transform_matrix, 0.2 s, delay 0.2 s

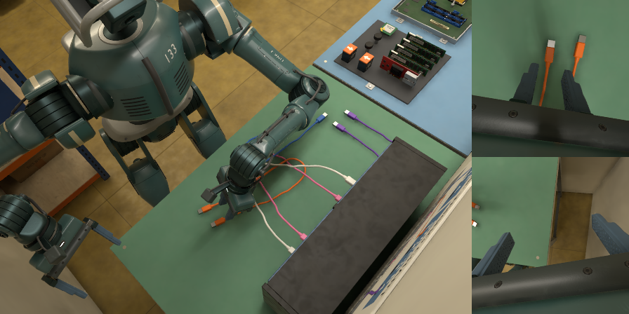R 372 -328 1032, 47 22 -85, 44 -90 0, 110. L 397 -23 915, -9 -33 -94, -97 26 0, 34. Base. Camera 737 -155 1807, -43 23 -87, 60 79 -9
right matrix: 0.768 0.435 0.470 0.372 0.373 -0.900 0.224 -0.328 0.521 0.004 -0.854 1.032; gripper: 0.110
left matrix: -0.241 -0.967 -0.086 0.397 -0.908 0.256 -0.332 -0.023 0.343 -0.002 -0.939 0.915; gripper: 0.034
base: 0.000 0.000 0.000

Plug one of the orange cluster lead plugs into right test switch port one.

left matrix: -0.201 -0.977 -0.072 0.395 -0.918 0.213 -0.335 -0.039 0.342 -0.001 -0.940 0.874
